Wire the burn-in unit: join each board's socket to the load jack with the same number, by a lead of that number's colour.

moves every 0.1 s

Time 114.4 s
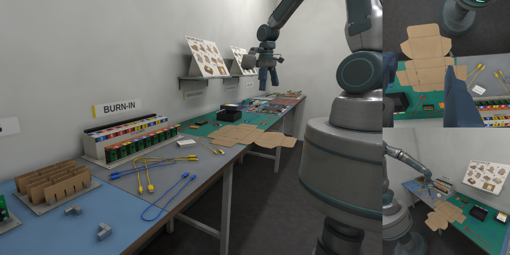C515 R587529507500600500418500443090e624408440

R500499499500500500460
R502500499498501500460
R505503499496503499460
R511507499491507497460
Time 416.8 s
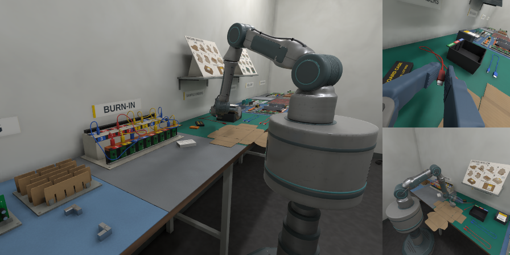C515 R547577603507537593599509489015e561465518

R519464498505530521500
R520464498506532523500
R520465497507533525500
R521465496507534526500
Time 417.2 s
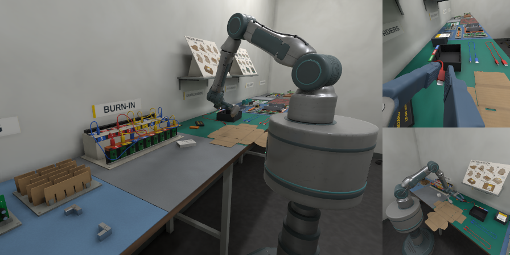C515 R555563602536537586575543450015e560456511

R520465496508534528500
R520465496509535529500
R520465496510536530500
R519466496510536531500
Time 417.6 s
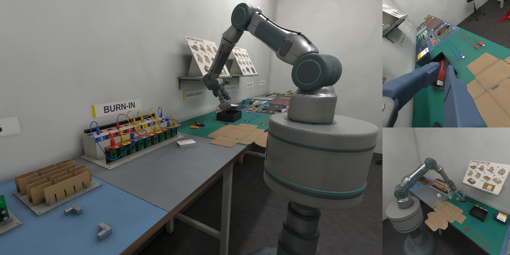C515 R563549601557548567518572433015e563448507

R518467495509536533500
R518467494509536533500
R517467494509537533500
R516468495508538534500
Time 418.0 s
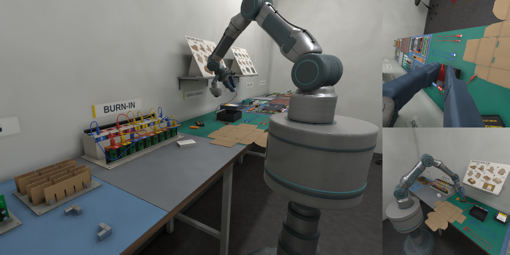C515 R570536599557570543448571452015e573438504

R515468495508538534500
R515467495507537534500
R513467494506537533500
R512466495505537534500
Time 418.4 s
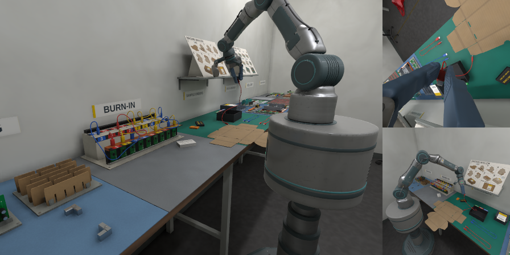C515 R576523598534591525407535500015e586429501

R509466496503537534500
R507463497502537535500
R504462497501536535500
R501459497501535535500
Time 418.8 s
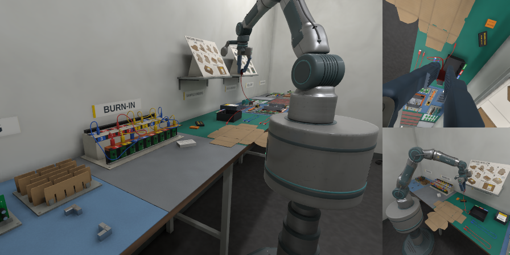C515 R578507597496598519415487551015e599422496

R500458498499534535500
R499458498498533536500
R500457499496532536500
R500456499495531537500
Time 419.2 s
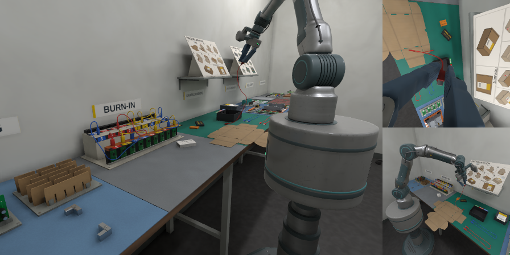C515 R578489597458587526465458583015e609417488

R500455500494530537500
R501455500493528537500
R501456500492526537500
R501458500492524536500
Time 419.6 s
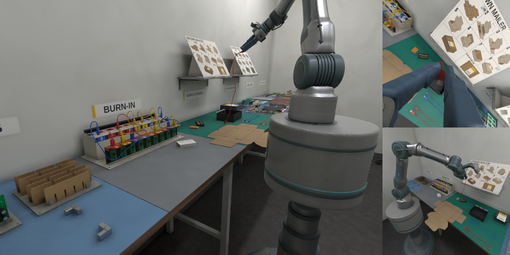C515 R579471598431560541523465591015e615413480

R502462500493520532500
R502469500495515526500
R501478500497510518500
R501486500498506511500
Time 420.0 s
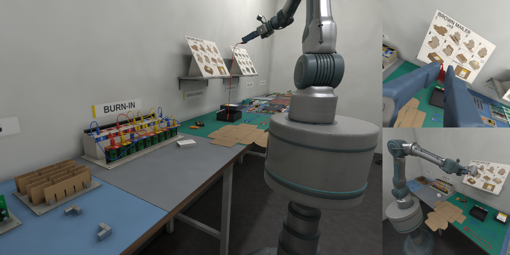C515 R579460599424539552550485585015e617411474

hold
hold
R500498498500500500500
hold
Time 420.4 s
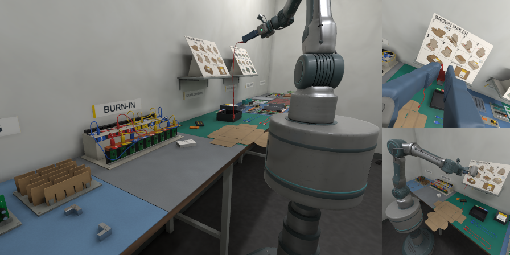C515 R579459599423537552551487585015e617411474

hold
hold
hold
R500499497
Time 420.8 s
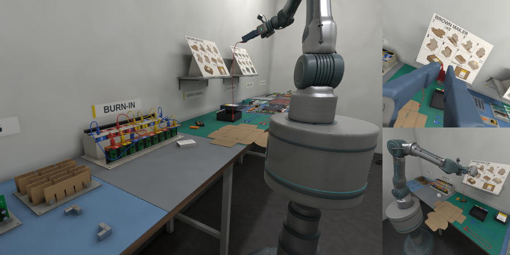C515 R579459599423537552551487585015e617411474

hold
hold
hold
hold
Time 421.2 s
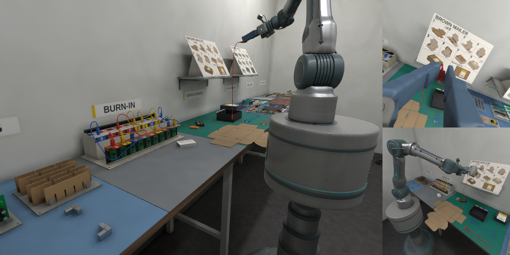C515 R579459599423538552551487585015e617411474

hold
hold
hold
hold
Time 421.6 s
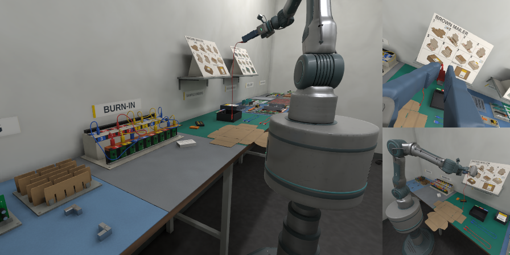C515 R579459599423538552551487585015e617411474

hold
hold
hold
hold
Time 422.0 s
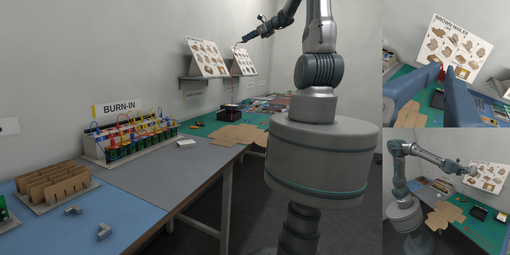C515 R579459599423538552551487585015e617411474

hold
hold
hold
hold
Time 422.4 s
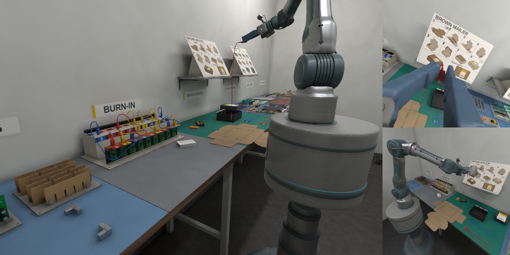C515 R579459599423538552551487585015e617411474

R498498494
R494498488499499501500
R488498478499498501500
R483499470498497500500
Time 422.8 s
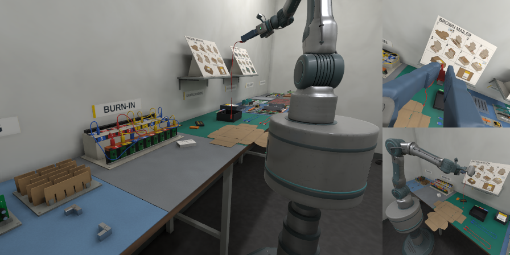C515 R576459593422537551550488586015e616409470

R477499460498496500500
R472500453498495500500
R470500450498494500500
R470499449498493500500
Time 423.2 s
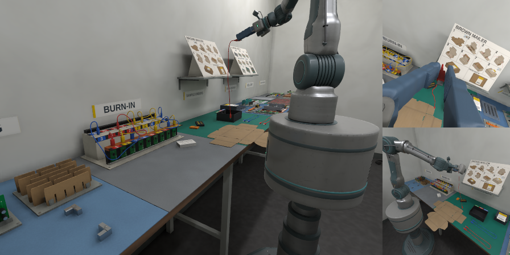C515 R564460574419539544544490589015e613406457

R470499449498492500500
R469499449498492500500
R469499449499491500500
R469499448499491500500
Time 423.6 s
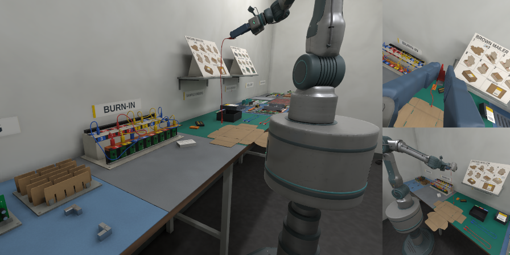C515 R551460553415539535534492594015e612405442

R469499448500490500500
R469499448500490500500
R469499448500489500500
R469499448500488500500
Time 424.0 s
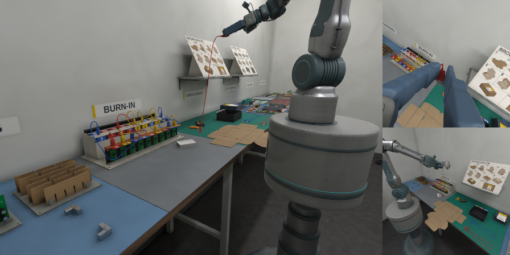C515 R538460531411540522521492598015e613405430

R470499448500487500500
R470499448500487501500
R470499448500486501500
R469499448500485501500
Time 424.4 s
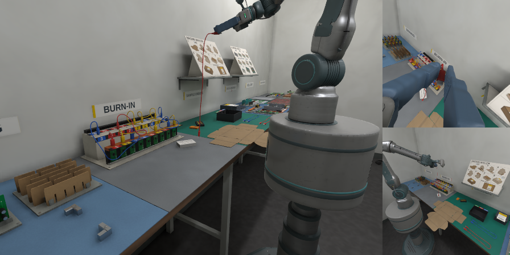C515 R525461509408539505502491600015e618406423

R470499448500485500500
R470499448500484500500
R470499447500483500500
R470499448499483500500
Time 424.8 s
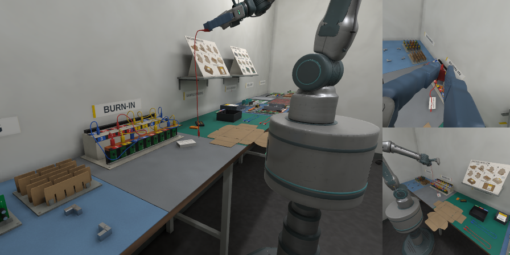C515 R512461487410540485480491598015e623407423

R470499448499483500500
R471499448499483501500
R471499448499483501500
R471499448499483500500
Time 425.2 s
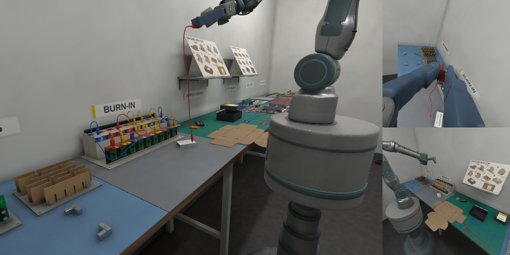C515 R500461465416540464457492590015e623406429

R471499448499483500500
R471499448499483500500
R471499448499484500500
R471498448499484500500
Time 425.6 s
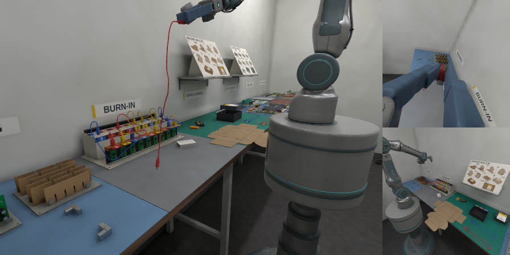C515 R488462444427541445437493578015e616405437

R471498449499485500500
R471499449499485501500
R471499449499486502500
R472500450500487502500
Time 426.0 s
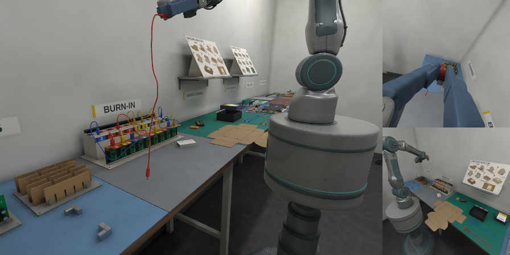C515 R476462422440540431422493563015e603405443

R475502455500488501500
R479507463500490501500
R486515477500492502500
R494523491500494502500
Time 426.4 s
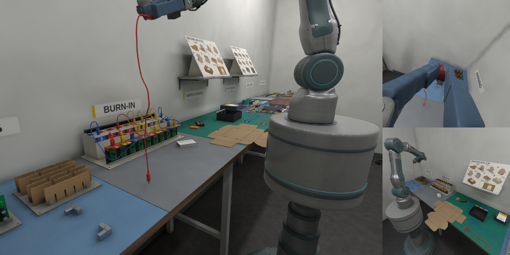C515 R468467409450540423415491551015e589407444

R502531506
R508538517
R512543523
R514546526
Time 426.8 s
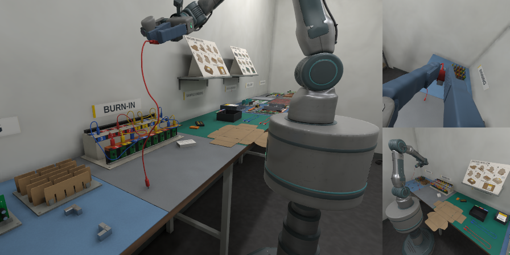C515 R471484416450539422414491550015e583409447

R514548527
R515551527500499499500
R515553527
R515555528
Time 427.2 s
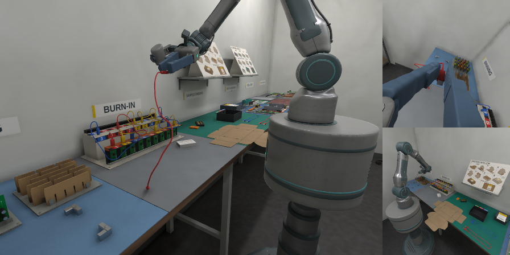C515 R476506427451539422414491550015e573413454

R515556528
R515558527
R515560526500500499500
R515561526
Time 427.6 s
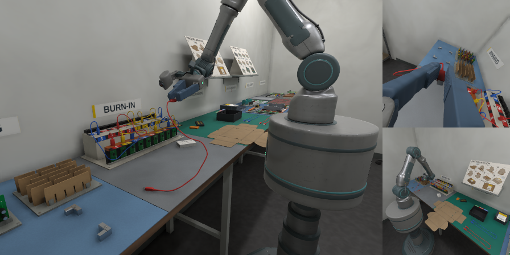C515 R481532439451539422414492550015e559423466

R514562526
R514563525
R513564524500500499500
R512564522
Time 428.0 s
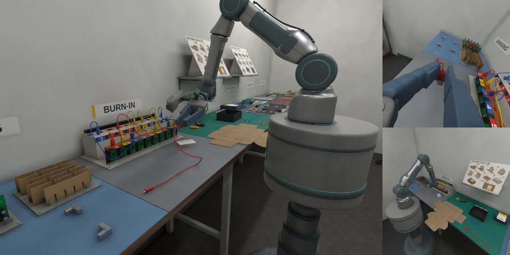C515 R487559450452539421414493550015e546442483

R511563521
R511561520501501500500
R510554518
R509546515
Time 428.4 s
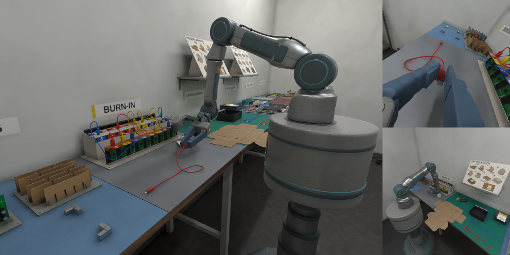C515 R490584458451538422414492550015e539464497

R507535511501500501500
R505524507
R502514503
R501507501
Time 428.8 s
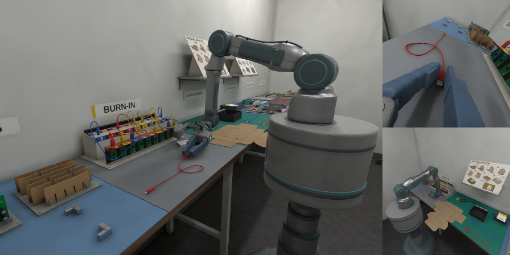C515 R492594461451538422414491550015e537475502

hold
hold
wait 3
R501499501
hold
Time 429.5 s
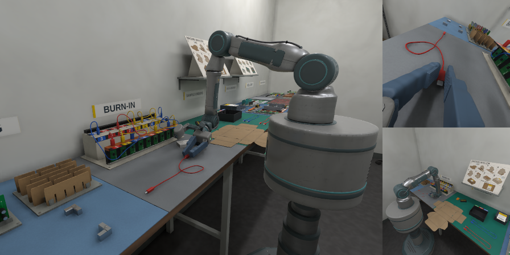C515 R492594462451539422414491550015e537476502

hold
hold
R501499499501500500511
hold
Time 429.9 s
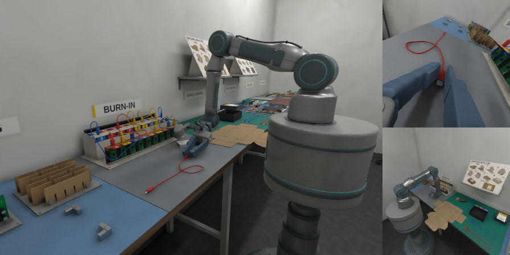C515 R492594462451539422414491550021e537476502

hold
hold
hold
hold
R500497499
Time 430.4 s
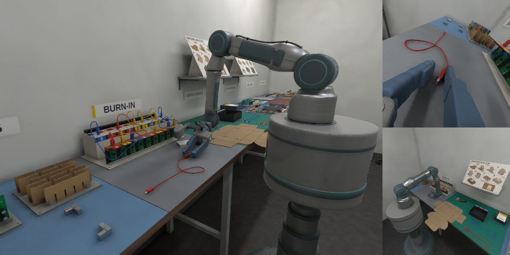C515 R492594462451539422414491550026e537476502

R500494499500498501500
R501491499502494503500
R501489498504488505500
R501487496506480509500
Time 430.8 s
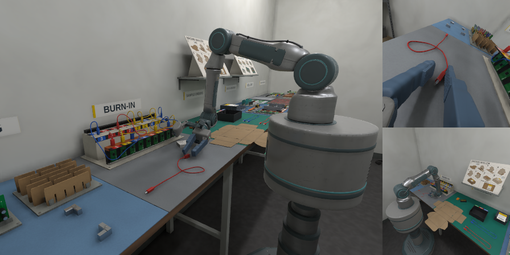C515 R492591461456540419410486542026e538473501

R502487494509472512500
R504487494511464513500
R505488494513459514500
R506490495514456513500
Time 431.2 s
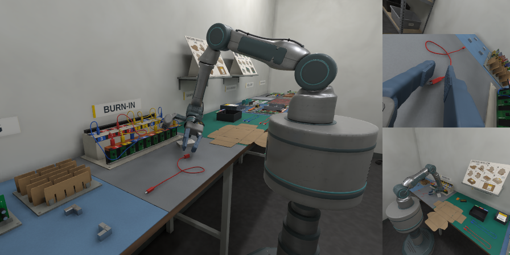C515 R493586459491548413406466492026e534470494

R506490496515454512500
R506490497515453509500
R505490498515453507500
R505489499515453504500
